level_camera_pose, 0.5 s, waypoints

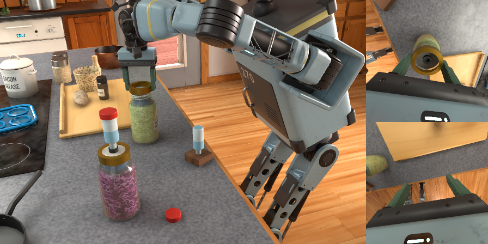R -170 329 1313, -1 100 0, -30 -1 95, 94. L -150 401 1037, 0 100 0, -100 0 9, 72. Base. Camera 592, -2 46 89, 100 3 0
R457582578499600500470499595094 L463600509500600500400500509072 B500500500

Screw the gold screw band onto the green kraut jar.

L462603509500600500400500509062
